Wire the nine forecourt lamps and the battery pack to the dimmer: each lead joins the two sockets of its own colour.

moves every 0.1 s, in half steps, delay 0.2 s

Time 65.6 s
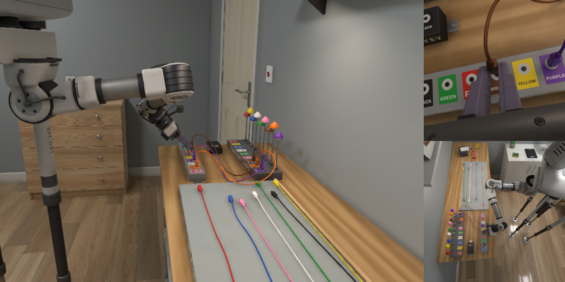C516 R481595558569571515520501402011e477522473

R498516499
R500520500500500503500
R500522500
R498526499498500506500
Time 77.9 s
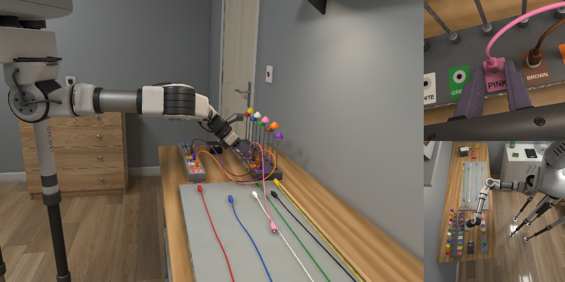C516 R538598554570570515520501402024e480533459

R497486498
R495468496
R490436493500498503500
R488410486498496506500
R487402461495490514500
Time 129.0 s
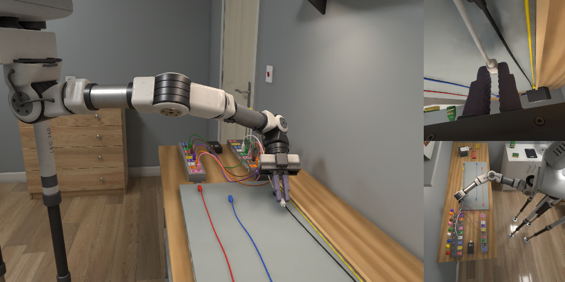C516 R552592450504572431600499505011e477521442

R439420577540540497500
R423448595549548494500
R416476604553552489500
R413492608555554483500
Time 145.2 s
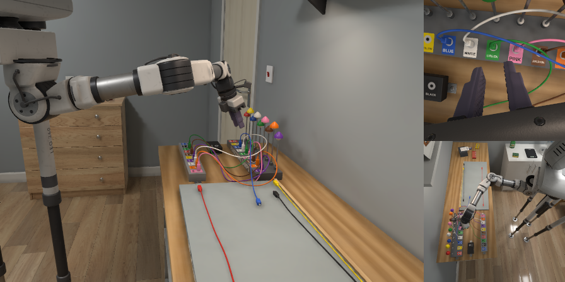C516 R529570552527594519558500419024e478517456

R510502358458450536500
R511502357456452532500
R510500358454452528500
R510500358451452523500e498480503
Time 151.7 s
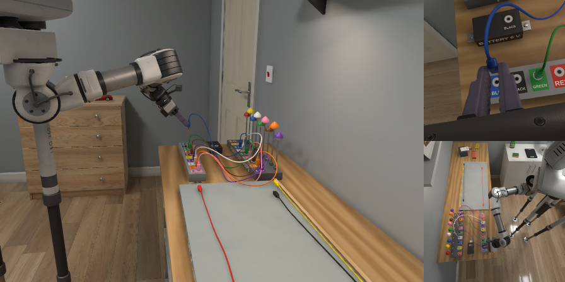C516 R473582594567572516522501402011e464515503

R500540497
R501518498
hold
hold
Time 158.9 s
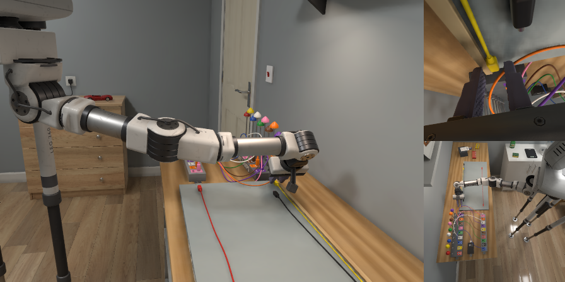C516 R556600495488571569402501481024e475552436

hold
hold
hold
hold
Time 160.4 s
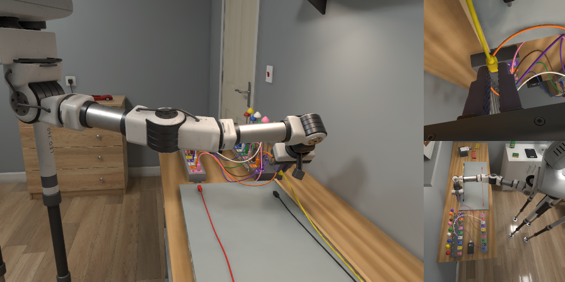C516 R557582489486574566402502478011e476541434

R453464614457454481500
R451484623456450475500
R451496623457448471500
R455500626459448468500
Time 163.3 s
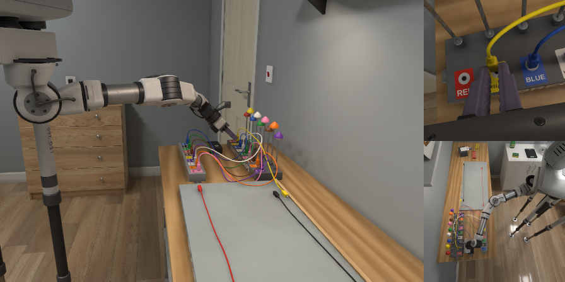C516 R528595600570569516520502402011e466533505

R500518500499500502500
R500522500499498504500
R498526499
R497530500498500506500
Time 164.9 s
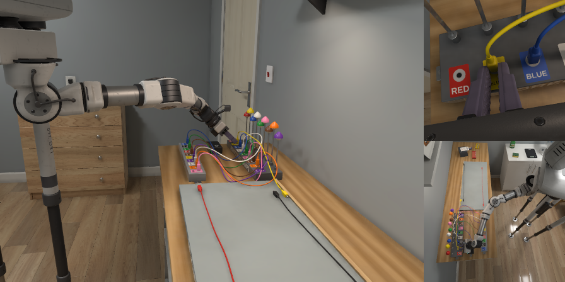C516 R528598600570569516520502402011e465534505

hold
hold
hold
R500498500
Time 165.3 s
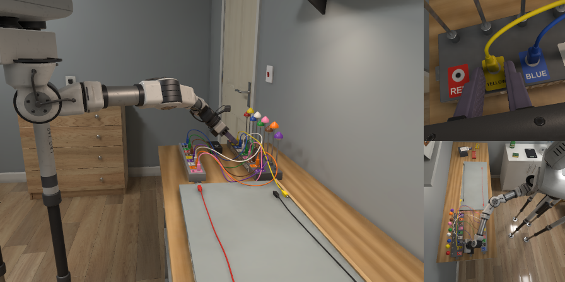C516 R528599599570570516520502402024e465534505

R497486500
R496468499
R491436496499498502500
R486408485498496503500
R489398457497486510500
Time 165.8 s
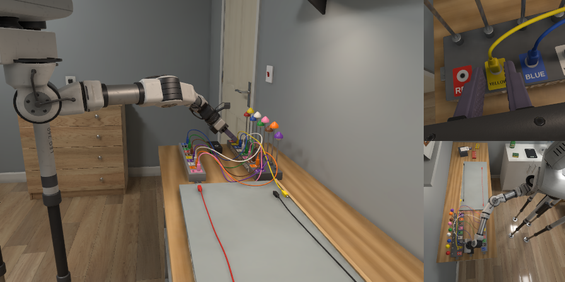C516 R527592599570570516521502402024e466530504

R497408426494476518500
R509434393491466526500
R515464372487456531500
R522486359483450533500
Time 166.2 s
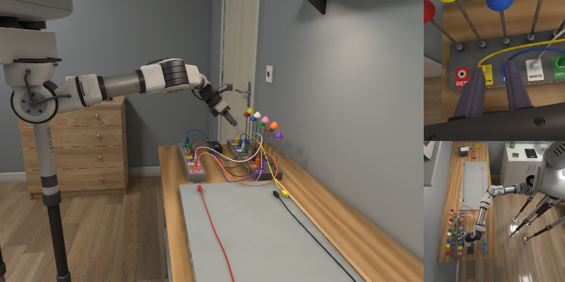C516 R526573585558578523536501407024e474516483

R523496358481450533500
R526502357476450532500
R529502360474450528500
R533504361471448526500
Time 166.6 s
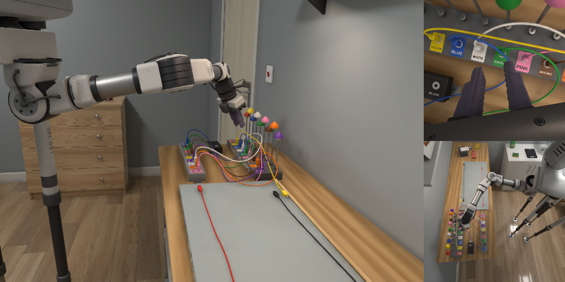C516 R531570555531591527567500425024e478515456

R539502360469448525500
R543502360469450522500
R548502361467450518500
R550502361465450514500
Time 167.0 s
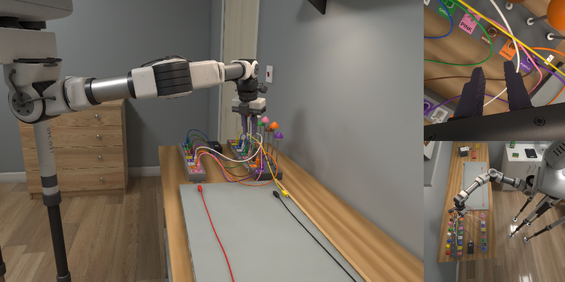C516 R539570526507599514589500455024e477517448

R554500363463450510500
R555504364464450506500
R556510367463452503500
R549532382467458501500
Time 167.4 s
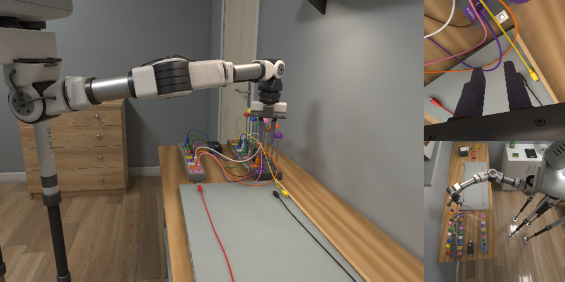C516 R550571498500599490600499490024e478517449

R540554408474466498500
R527576443484478498500
R515584473491490498500
R507568490
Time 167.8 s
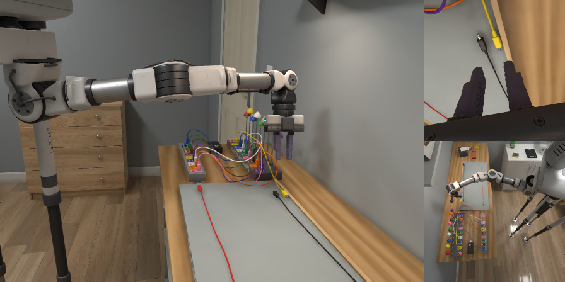C516 R558581478505596472599500515024e478521447

R504544498
R500520500
hold
hold
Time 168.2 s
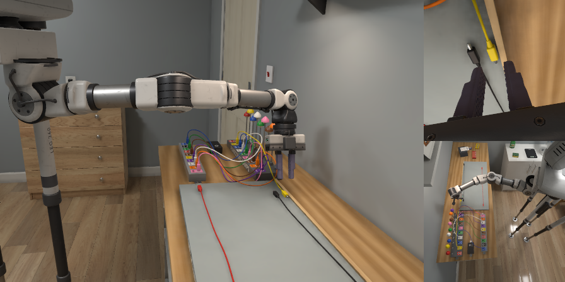C516 R559592477505595471599500516024e479526448

hold
R501508496500498500495
R502518491500494500500
R501534488500494500500
R499542487500494500500
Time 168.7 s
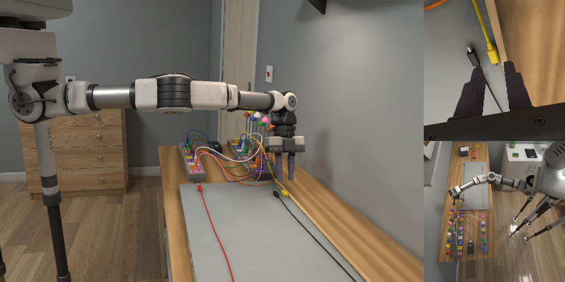C516 R559594476506595471598499518023e479527447

R499538494
R498526499
R500512500
hold
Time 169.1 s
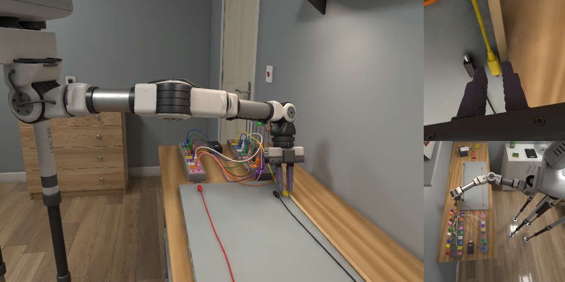C516 R559601475507595471598499521019e479531445

hold
R500500500500500500481
hold
hold
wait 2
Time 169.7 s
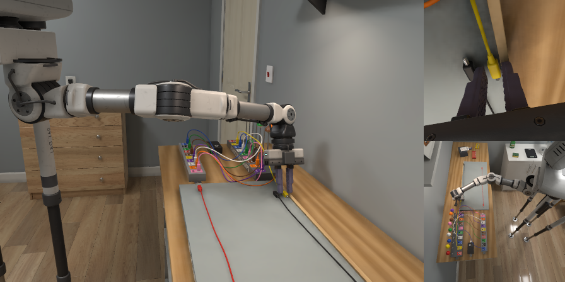C516 R559601474507595471598499521019e479531445

hold
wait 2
R500486500
R499468502
R498440503501500498500
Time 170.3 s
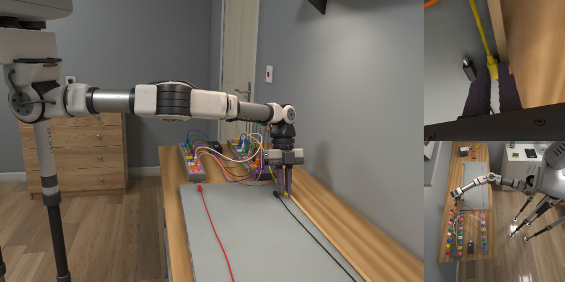C516 R559601474507595471598499521011e479530445

R495416506504504501500
R480400520513512502500
R462398539522524504500
R440416558535536503500
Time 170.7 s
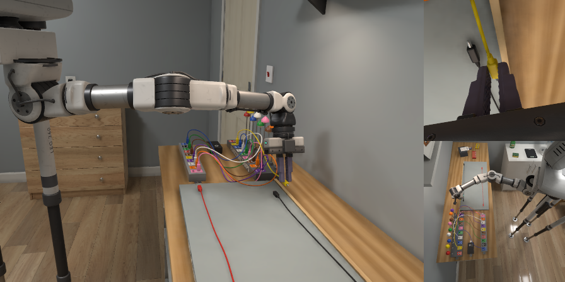C516 R558587476506596473598499519011e478522443

R424444573546546502500
R414472583551550498500
R412490589553554492500
R411500591552554486500
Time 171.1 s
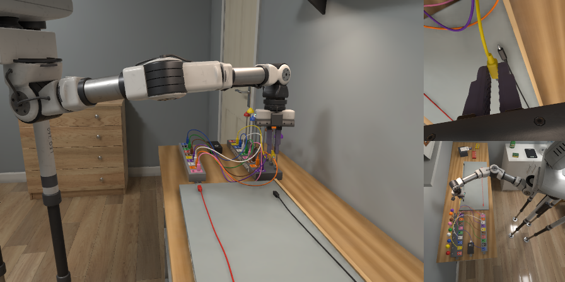C516 R545571489502600499600498491011e473516429

R411502591550554482500
R412502589548552478500
R413500588546550474500e469502447
R414502583541548471500e487526471
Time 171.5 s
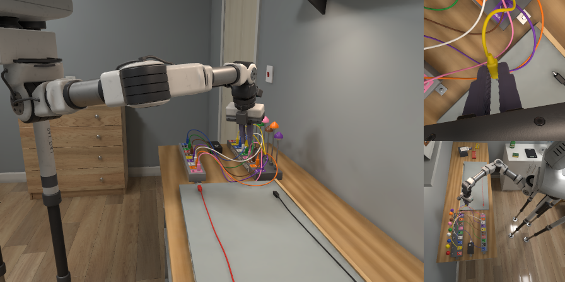C516 R526571507519593531588498453011e465517411

R418502581538546468500e508546499
R420500582535548466500e532552538
R417498586533550462500
R417500586529550457500e566536640
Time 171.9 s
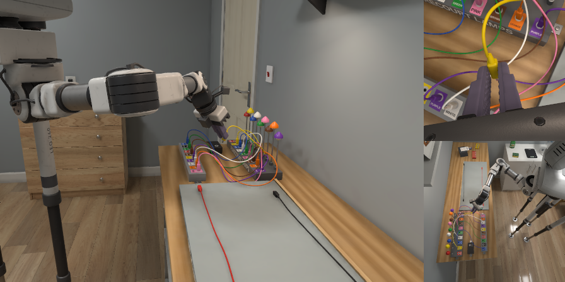C516 R508571524550575543566498425011e466525411

R421508581525548456500e562532685
R427522573521544458500
R439548559513538465500e522512703
R456566542507528473500e501484674
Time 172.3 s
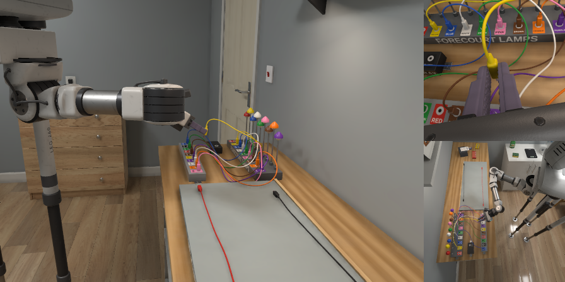C516 R491573541582548532537500407011e479534445

R476572522505514484500e490478622
R491570508502506494500e489490572
R500550500e494492535
R500532500e496496519
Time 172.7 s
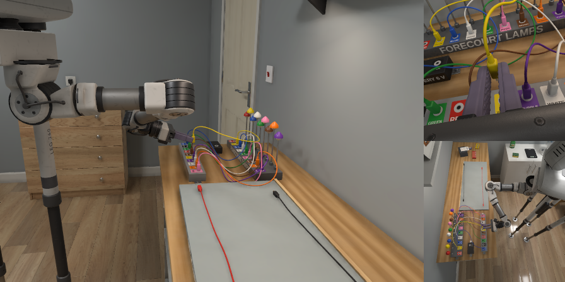C516 R483586549593531520521501402011e478530473

R501512498e498498506
hold
hold
hold
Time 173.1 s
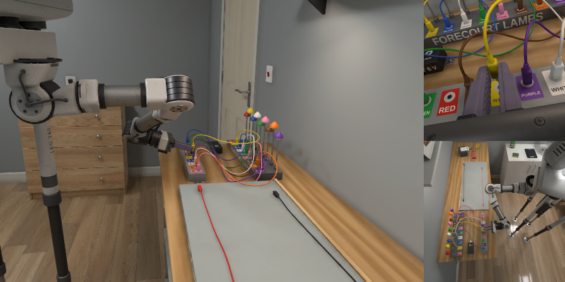C516 R483592549593532519520500402011e478530476

R502506501e499494504
R502514501500498500500e497490510
R500518503e497490515
R500518500e495494516
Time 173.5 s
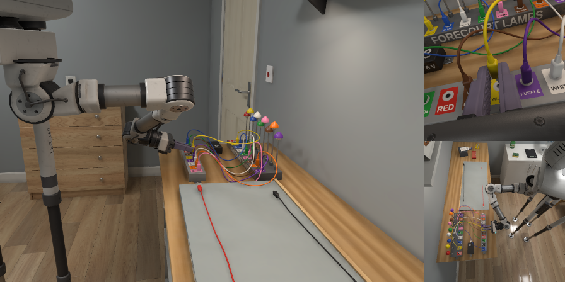C516 R483594549593532520521500402011e477530477

R500518500e497492515
R500516500e495490516
R502518501499500504500e495490514
R502522501e496490512
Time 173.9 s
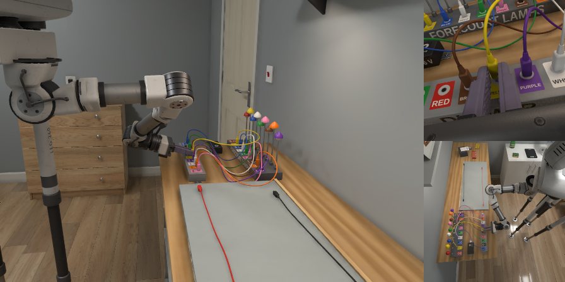C516 R483597549593531520521500402011e476528480

R502526501498500509500e498494506
R502528501e498492506
Re497486508
R502518501e494482511
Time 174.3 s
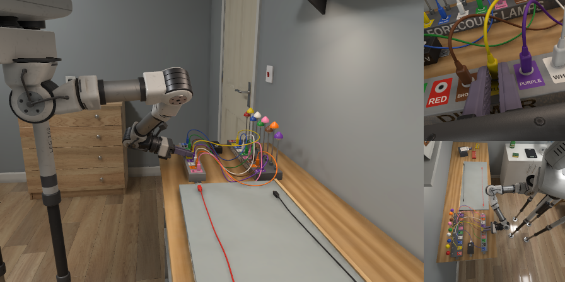C516 R483598549593532519520501402011e475525483

R502510501498498503500e496486509
R502502501499498502500
R502500501
hold
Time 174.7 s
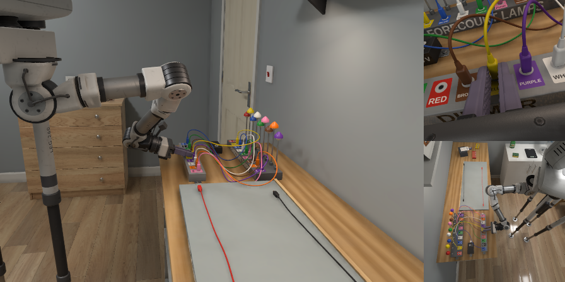C516 R483598549593532519520501402011e474522485

hold
R502500501500500500513
hold
hold
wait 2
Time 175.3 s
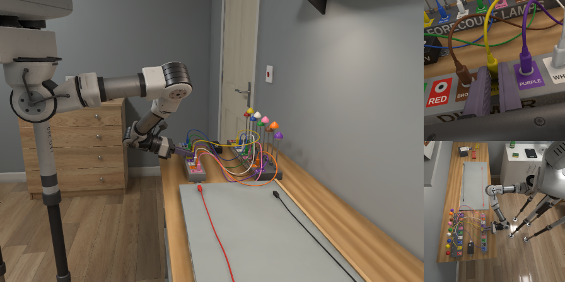C516 R483598549593532520520501402011e474522485

hold
R497492500
R496480499
R492456497
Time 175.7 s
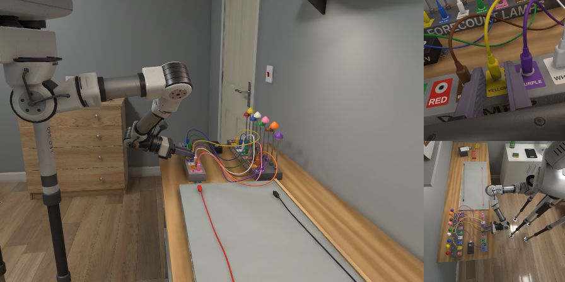C516 R483598549593532520520501402024e474522485

R489426494499502502500
R486406485498508509500e494430464
R490402470497516520500
R497418453497528535500
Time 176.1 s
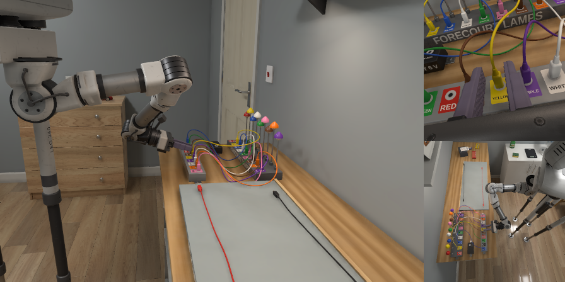C516 R481586548592533519520501402024e474512480

R507446436496538549500
R513472425500544557500
R517490423506546559500
R517500423511548560500
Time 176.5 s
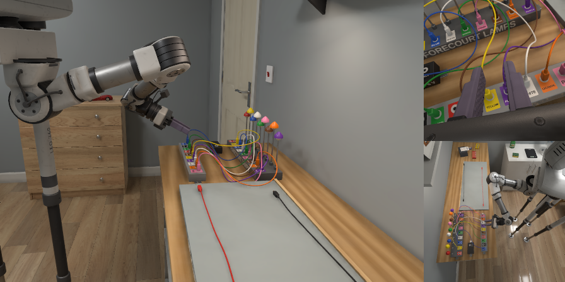C516 R481571537581559499498501400024e475505461

R518504421513548559500
R517504423520546557500
R517502423524546555500e481520387
R518502421529548551500e470514386
